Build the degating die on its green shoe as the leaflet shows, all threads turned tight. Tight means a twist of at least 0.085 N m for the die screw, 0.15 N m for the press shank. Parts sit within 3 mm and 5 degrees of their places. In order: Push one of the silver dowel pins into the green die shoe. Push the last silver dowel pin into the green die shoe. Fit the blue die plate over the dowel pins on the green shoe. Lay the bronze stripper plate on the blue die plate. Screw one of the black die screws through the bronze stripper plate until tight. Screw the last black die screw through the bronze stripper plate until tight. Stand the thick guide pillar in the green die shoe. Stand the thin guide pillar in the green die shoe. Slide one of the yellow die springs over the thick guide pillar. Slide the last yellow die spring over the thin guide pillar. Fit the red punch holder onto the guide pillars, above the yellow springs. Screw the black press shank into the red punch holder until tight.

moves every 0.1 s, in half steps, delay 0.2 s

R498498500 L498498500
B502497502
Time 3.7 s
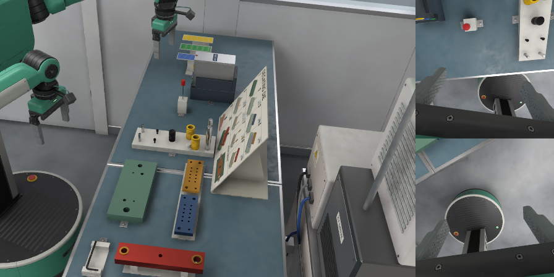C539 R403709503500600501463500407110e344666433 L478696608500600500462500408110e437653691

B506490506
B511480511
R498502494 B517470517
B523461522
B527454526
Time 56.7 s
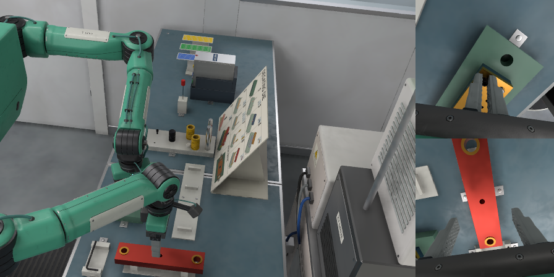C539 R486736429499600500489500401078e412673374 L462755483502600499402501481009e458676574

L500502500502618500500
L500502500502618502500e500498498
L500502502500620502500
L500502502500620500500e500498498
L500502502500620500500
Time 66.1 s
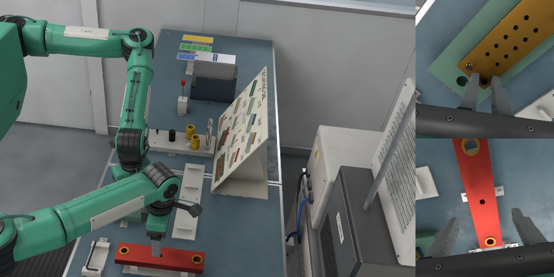C539 R486736429499600500489500401078e412672374 L462755483500600500575500566018e458672572

L498498504500378500500
L500498502500378498500
L498500502498378498500e500506498
L498498502498380498500
L498496502500380498500
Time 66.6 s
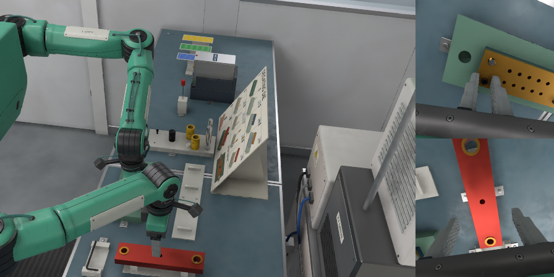C539 R486736429499600500489500401078e412672374 L462755483500600500472500596018e458673573

L498498502500378500500e500504496
L498498502498378498500
L498498502498378498500
L498498502498378498500e500506500
L498498502498378500500
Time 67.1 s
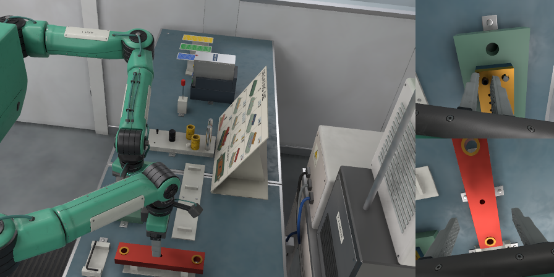C539 R486736429499600500489500401078e412672374 L462755483500600500404500528018e458674573

L498496502498378500500e500502498
L498498502500378500500
L498498502500380498500
L498498502498378498500
L498498502498378498500e500504500
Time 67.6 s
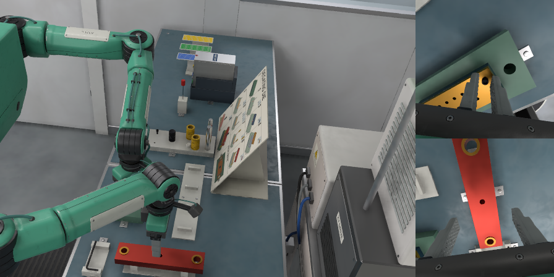C539 R486736429499600500489500401078e412672374 L462755483500600500442500419018e458675573

L498498502498378500500
L498498502498380498500
L498500502500380498500e498510500
Re502502502 L498498502498378500500
L498498502498386498500e500506500
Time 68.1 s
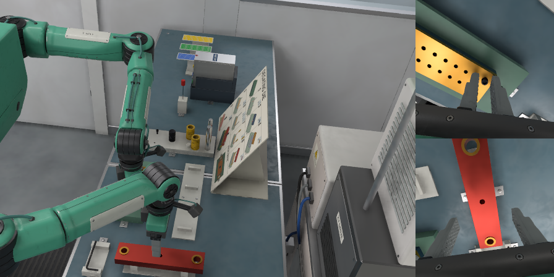C539 R486736429499600500489500401078e412672374 L462755483500600500538500407018e458677574

L498502504500408500500
L500494500500436500482
L498498502500468500500
L498498502498490498500
hold
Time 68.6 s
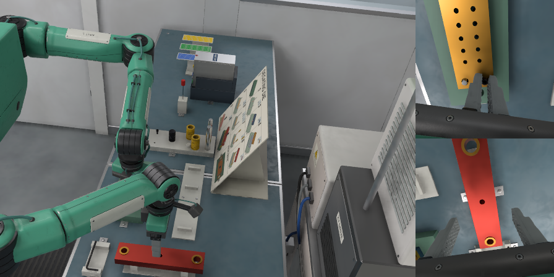C539 R486736429499600500489500401078e412673374 L462755483499600500594501465009e458679574

L498498502500520500500
L498498502500566500500e500494494
L498498502500604500500
L498498502502618500500e500494494
L498498502502620502500
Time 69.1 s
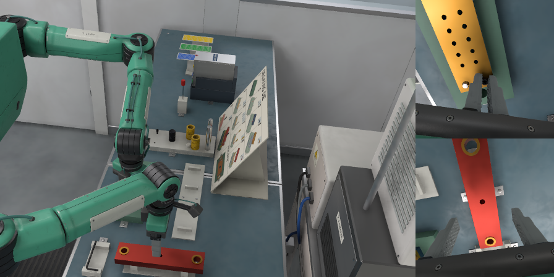C539 R486736429499600500489500401078e412672374 L462755483500600500579500439009e458678574

L498498502502622502500e500494494
L498498502502620502500
L500498502500620500500e500496496
L500498502500622502500
L500498502502620500500e502494494
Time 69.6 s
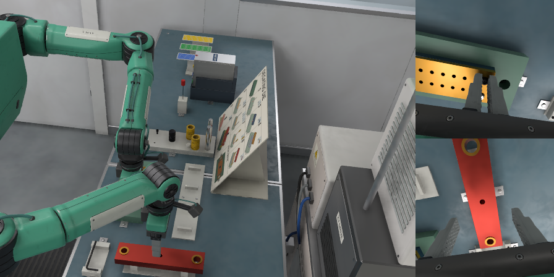C539 R486736429499600500489500401078e412672374 L462755483500600500480500402009e458676574

Re502506502 L500498502502622500500
L498498502502622500500
L498498502500622500500
L500498502500622502500e500500498
L500498502502622502500
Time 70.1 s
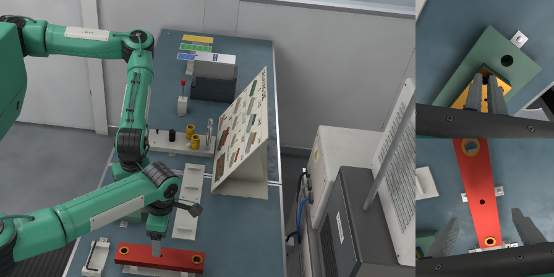C539 R486736429499600500489500401078e412672374 L462755483500600500401500487009e458675573

L500498502502622500500e500496494
L500498502500620500500
L500498502500622500500e500496498
L500498502500622500500
L500498502502622500500
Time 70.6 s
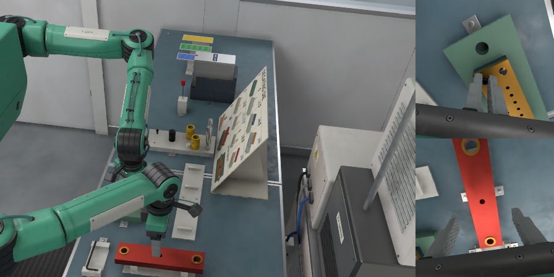C539 R486736429499600500489500401078e412672374 L462755483500600500445500584009e458673573

L500498502502622502500e500496494
L500498502502622502500
L500498502500620500500
L500498502500622500500e500500500
L500498502500614500500
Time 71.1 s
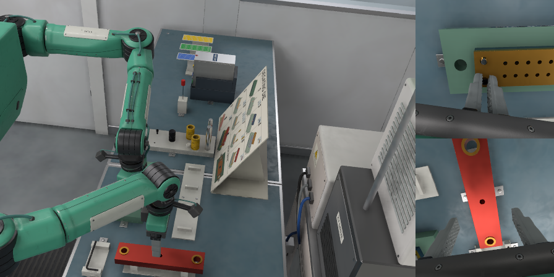C539 R486736429499600500489500401078e412672374 L462755483500600501541500591009e458673572

L500498502500592500500
L500498502500564500500e500500498
L500498502500532500500
L500498502500510500500
hold
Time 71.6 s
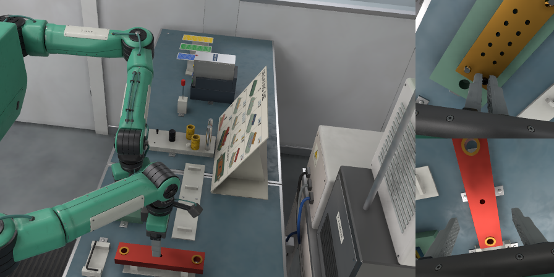C539 R486736429499600500489500401078e412672374 L462755483500600500595500530009e458672572

hold
L500498502500498500510
L500498502500498500509
hold
hold
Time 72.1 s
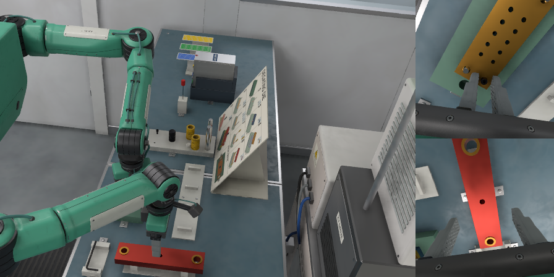C539 R486736429499600500489500401078e412672374 L462755483500600500596500530019e458672572

L496498502500482500500
L496498502498436500500
L498498502498396498500e500502500
L500498504500382498500
L498498502500378498500e500504496
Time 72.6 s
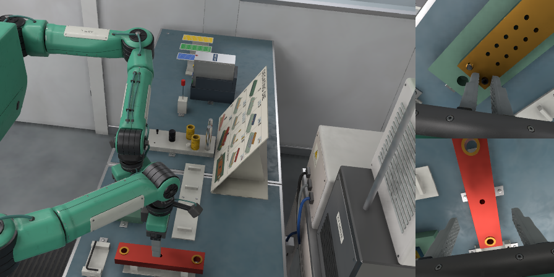C539 R486736429499600500489500401078e412672374 L462755483500600500582500557018e458673573

L498500502498378498500
L498498502498378498500e500502500
L498498502498380500500
L498496502498380500500
L498498502500378498500e500504496
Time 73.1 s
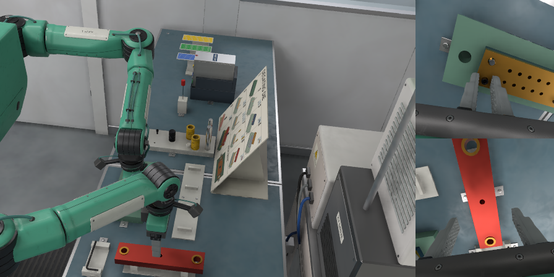C539 R486736429499600500489500401078e412672374 L462755483500600500474500596018e458673573

L498498502500380498500
L498498502498378498500e500504500
L498498502498378500500
L498498502498378500500e500506500
L498498502500380500500
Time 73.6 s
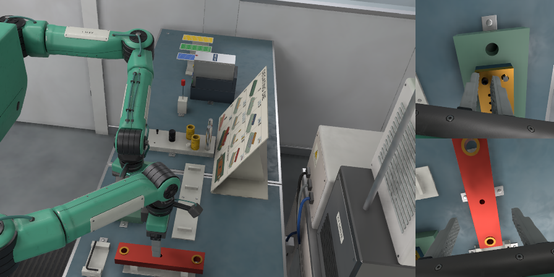C539 R486736429499600500489500401078e412672374 L462755483500600500401500517018e458674573

L498498502500378498500e500502496
L498498502498380498500
L498498502498378498500
L498498502498378500500e500506500
L498500502498380500500
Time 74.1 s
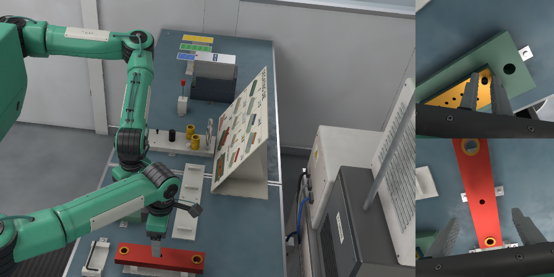C539 R486736429499600500489500401078e412673374 L462755483500600500442500419018e458676574

L498498502500378498500
L498498502500378498500e500506500
Re504500504 L498498502498378498500
L498498502498378498500
L498498502498388500500
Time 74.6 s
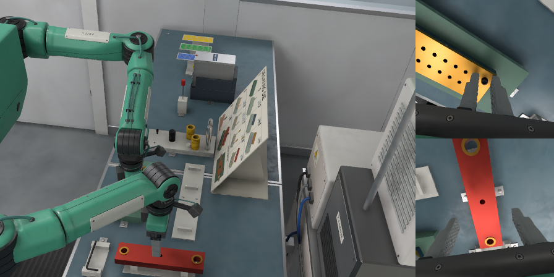C539 R486736429499600500489500401078e412673374 L462755483500600500538500407018e458676573

L498500504498408500500
L500496502500436498482
L498498502500468498500
L498498502500490500500
hold
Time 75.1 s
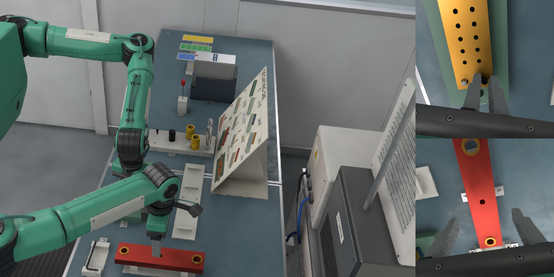C539 R486736429499600500489500401078e412672374 L462755483500600500594500465009e458678574

L498498502500518500500
L498498502500564500500e500498498
L498498502500604502500
L498498502500620502500e500494498
L498498502500622502500
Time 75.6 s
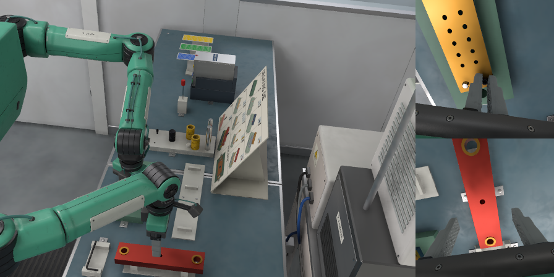C539 R486736429499600500489500401078e412672374 L462755483500600500579500439008e458678574

L498498502502622500500e500494494
L498498502502622500500
L498498502502620502500e500496496
L498498502502620502500
L498498502502622502500e500496496
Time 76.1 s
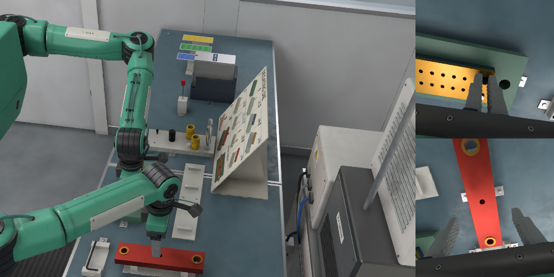C539 R486736429499600500489500401078e412672374 L462755483500600500469500405008e458676574

L498498502500622500500
L498498502500622500500e500496498
L498498502502622502500
L498498502502622502500e500496494
L498498502502622500500
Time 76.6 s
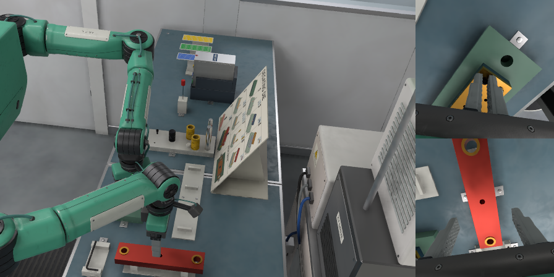C539 R486736429499600500489500401078e412672374 L462755483500600500401500487008e458675573

L500498504500622500500e500498500
L500498504500622502500
L500498504502622502500e500498496
L500498502502620500500
L500498502500620500500e500496496
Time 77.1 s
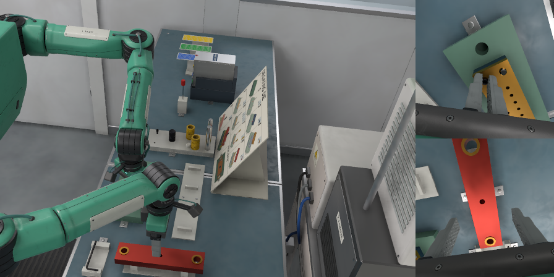C539 R486736429499600500489500401078e412672374 L462755483499600500437500578008e458674573

L500498502500620500500
L500498502500622500500e500498496
L500498502500622500500
L500498502502622500500e500498496
L500498502502612500500
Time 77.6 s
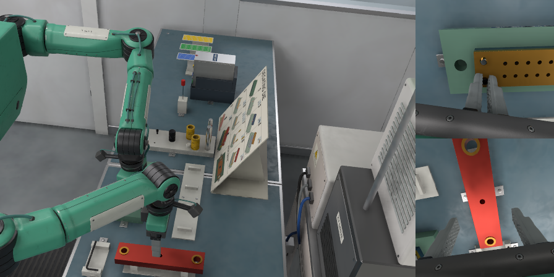C539 R486736429499600500489500401078e412672374 L462755483500600500542500591008e458673573

L500498502500592500500e500498498
L500498502500566500500
L500498502500532500500
hold
hold
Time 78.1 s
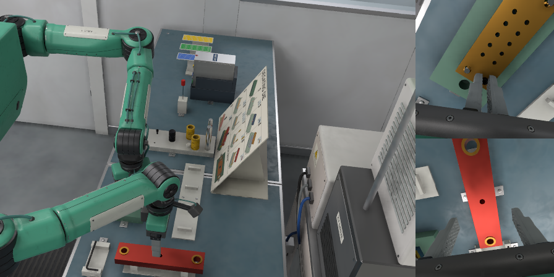C539 R486736429499600500489500401078e412672374 L462755483500600500596500529008e458672572

L500498502500500500510
L500498502500500500509
L498498502498496500500
L496498502498458500500
L498498502498412500500e500502498
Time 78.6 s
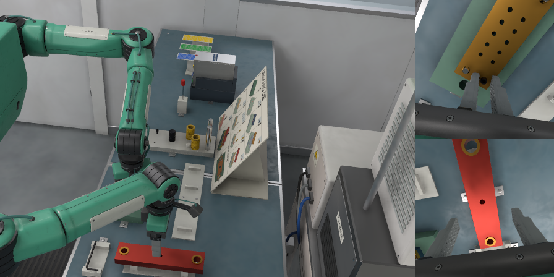C539 R486736429499600500489500401078e412672374 L462755483500600500595500530017e458672573

L498498502500386498500
L498498502500378498500
L496500502498378498500e500506498
L498498502498380498500
L498496502498378498500e500502498
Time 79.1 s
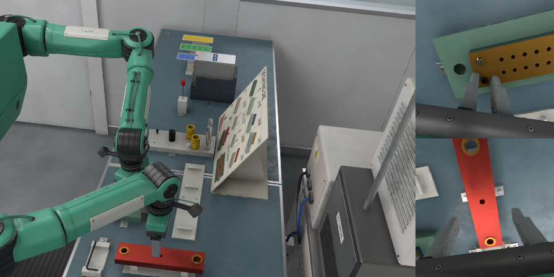C539 R486736429499600500489500401078e412672374 L462755483500600500529500596017e458673573

L498498502500378500500
L500498502500380500500
L498500502498380498500e500506500
L498498502498378498500
L498498502498378498500e500500498
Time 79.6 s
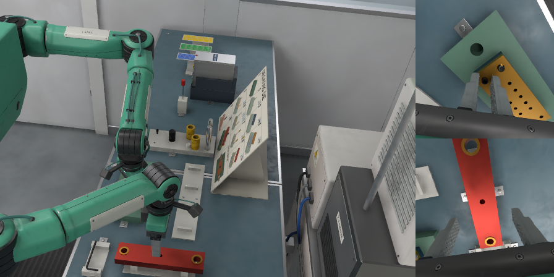C539 R486736429499600500489500401078e412673374 L462755483500600500435499576017e458674573

L498498502500378500500
L498496502500378500500
L498498502498378498500e500504500
L498498502498378498500
L498498502498378498500
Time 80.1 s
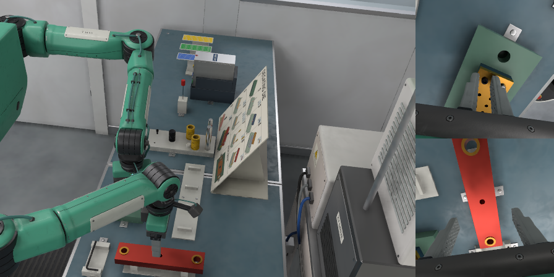C539 R486736429499600500489500401078e412673374 L462755483500600500404500474017e458675573

L498500502498378500500e500506500
L498500502498380500500
L498498502500378498500
L498496502500380498500
L498498502498378500500e500506500
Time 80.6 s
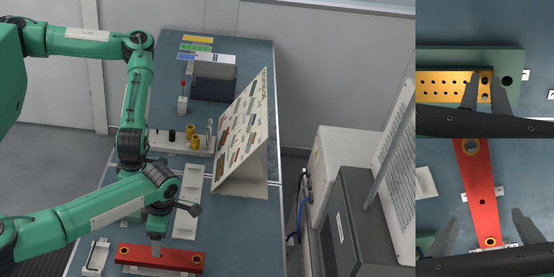C539 R486736429499600500489500401078e412673374 L462755483500600500493500400017e458676573

Re502496502 L500498502498378498500
L500498502498380498500
L498498502498398498500
L496500504498420500483
L498496502500452500500
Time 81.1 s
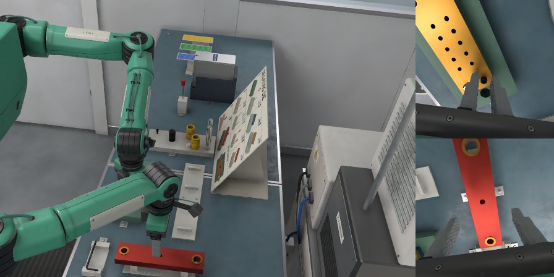C539 R486736429499600500489500401078e412672374 L462755483500600500580500440017e458676574

L498498502500482500500
hold
L498498502500504500500
L498498502500540500500
L498498502500588500500e500498498
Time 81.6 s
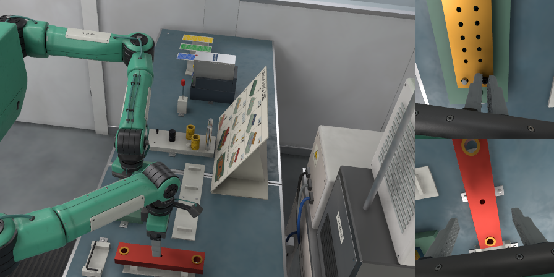C539 R486736429499600500489500401078e412672374 L462755483500600500594500465009e458678574

L498498502500614500500
L498498502500620502500e500494496
L498498502502622502500
L498498502502622500500e500496494
L498498502502622500500
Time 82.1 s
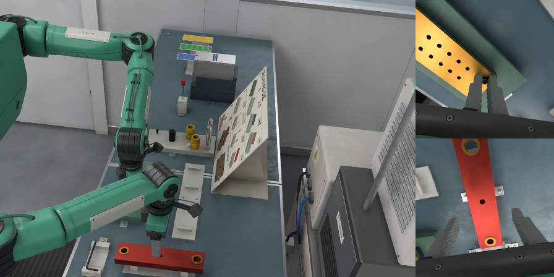C539 R486736429499600500489500401078e412672374 L462755483500600500535500406009e458677574

L498498502502622502500e500496496
L498498502502622502500
L500498502500622502500e500496496
L500498502500622500500
L500498502500622500500e500496496
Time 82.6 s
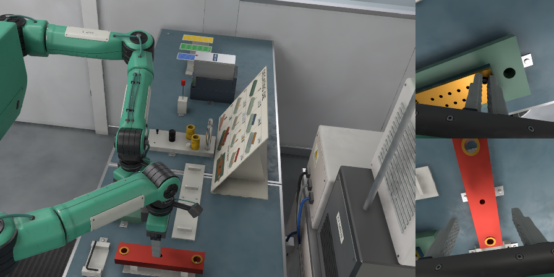C539 R486736429499600500489500401078e412672374 L462755483499600500423500436009e458675573

L500498502502622500500
L500498502502622500500e500498494
L500498502500622500500
L500498502500622500500e500498498
L500498502500620500500
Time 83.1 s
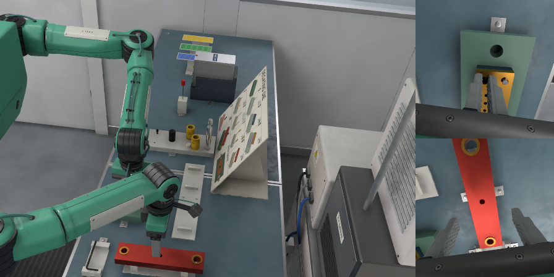C539 R486736429499600500489500401078e412672374 L462755483500600500410500543009e458674573

L500498502502620500500e500498496
L500498502502620500500e500496494
L500498502502622502500
L500498502500622502500e500498498
L500498502500622500500
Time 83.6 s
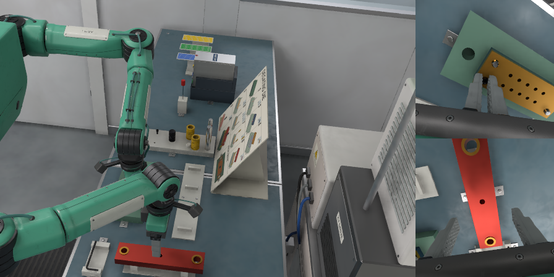C539 R486736429499600500489500401078e412672374 L462755483500600500487500599009e458673573

L500498502500622500500e500498500
L500498502500620500500
L500498502500602500500
L500498502500580500500e500498496
L500498502500548500500
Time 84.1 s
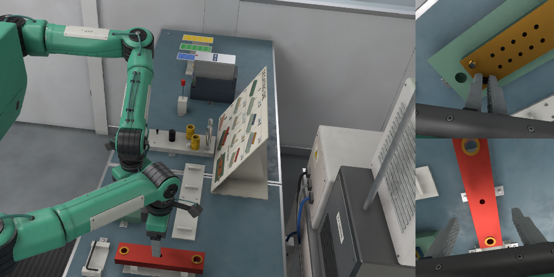C539 R486736429499600500489500401078e412672374 L462755483500600500583500556009e458673573

L500498502500518500500
L500498502500504500500
hold
L500498502500498498510
L500498502500498498509
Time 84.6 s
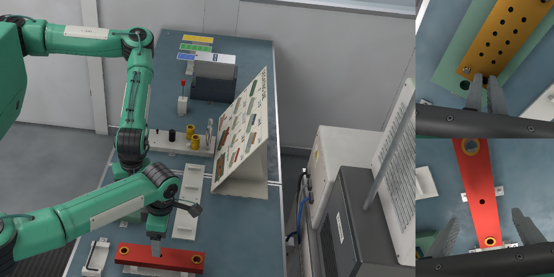C539 R486736429499600500489500401078e412672374 L462755483500600500596500528009e458672572

L498498502500496500500
L496498502500460500500
L496498502498412500500e500506500
L498498502498386498500
L500498504498380498500e500504498
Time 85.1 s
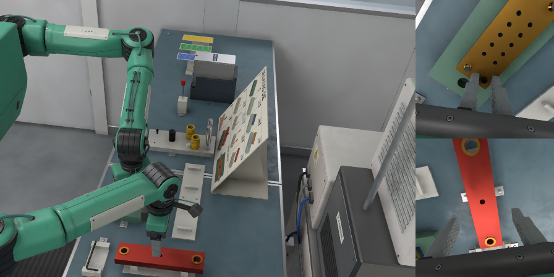C539 R486736429499600500489500401078e412672374 L462755483500600500588500548018e458672572

L498500502498378498500
L498498502500378500500e500504496
L498498502500378500500
L498498502498380498500e500502498
L498498502498380498500
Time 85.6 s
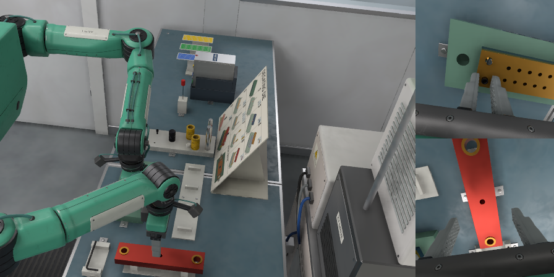C539 R486736429499600500489500401078e412672374 L462755483500600500485500599018e458673573

L498498502500380498500
L498498502500378500500e500504498
L498498502498378498500
L498498502498378498500
L498498502498378500500e500506500
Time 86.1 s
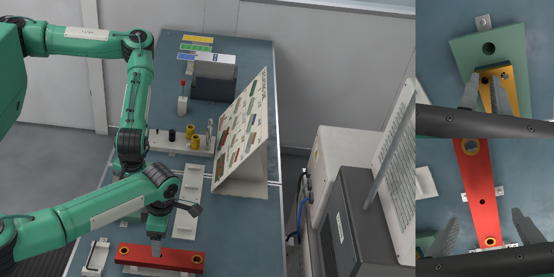C539 R486736429499600500489500401078e412673374 L462755483500600500405500530018e458674573

L498498502498378500500
L498496502500380498500
L498498502500380498500e498506498
L498498502498380498500
L498500502498378500500e500506500
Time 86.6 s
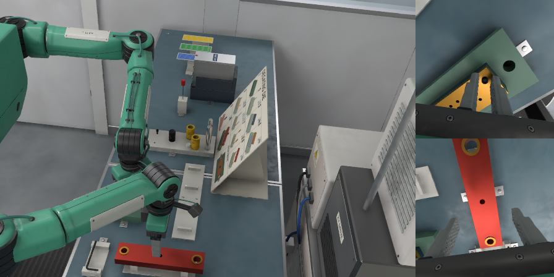C539 R486736429499600500489500401078e412672374 L462755483500600500432500427018e458675573

L498502504498380500500
L500496502498378498500
L498496502498380498500e500504500
L498498502500398500500
L498498502500424500482
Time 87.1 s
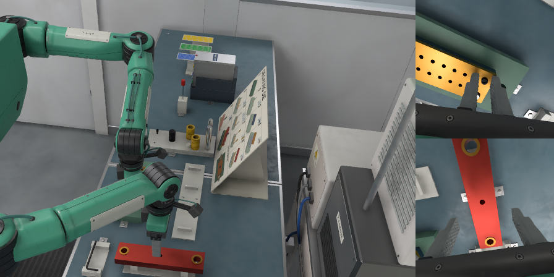C539 R486736429499600500489500401078e412672374 L462755483500600500526500403018e458676574

L498498502500456500500
hold
hold
hold
hold
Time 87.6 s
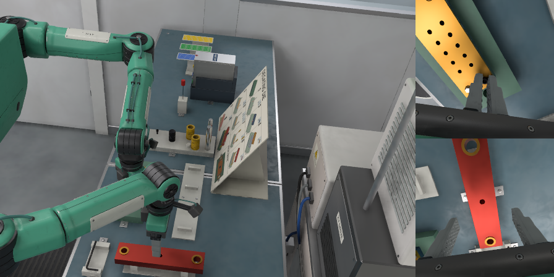C539 R486736429499600500489500401078e412672374 L462755483500600500567500426008e458677574

L498498502500550500500
L498498502500600500500e500494498
L498498502500618500500
L498498502500620502500e500494496
L498498502502620502500
L498498502502620500500
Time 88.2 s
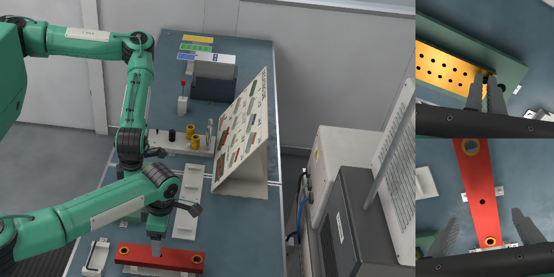C539 R486736429499600500489500401078e412672374 L462755483500600500493500400008e458676574

L498498502502622500500e500496496
L498498502502622502500
L498498502502622502500e500496494
L498498502500620500500
L498498502500622500500e500496496
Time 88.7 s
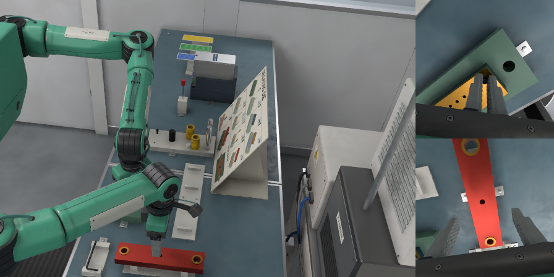C539 R486736429499600500489500401078e412672374 L462755483499600500412500452008e458675573

L500498502502620500500
L500498502502622500500e500496494
L500498502500622502500
L500498502500622502500e500498498
L500498502500622500500
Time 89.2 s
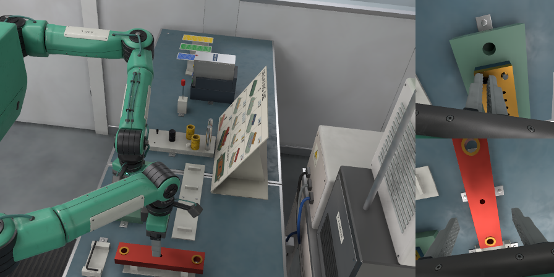C539 R486736429499600500489500401078e412672374 L462755483500600500426500567008e458674573

L500498502500622500500
L500498502502620500500e500496494
L500498502502620500500
L500498502500620500500
L500498502500622500500e500500498
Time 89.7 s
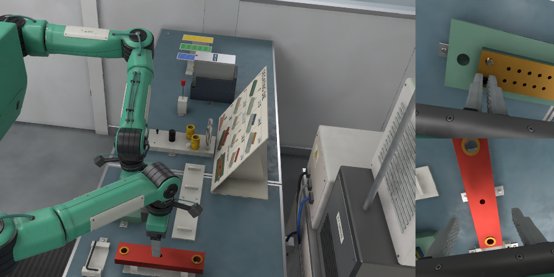C539 R486736429499600500489500401078e412672374 L462755483500600501528499596008e458673572

L500498502500616500500
L498498502500474500500
hold
hold
hold
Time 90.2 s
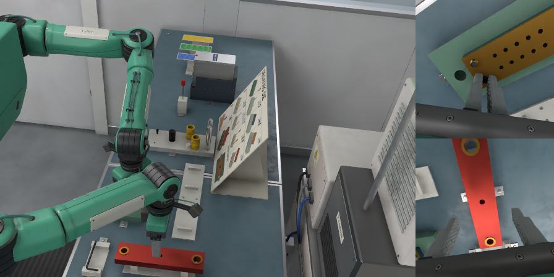C539 R486736429499600500489500401078e412672374 L462755483500600500559500581008e458673573

hold
L498498502500500500514
hold
hold
hold
L498496502
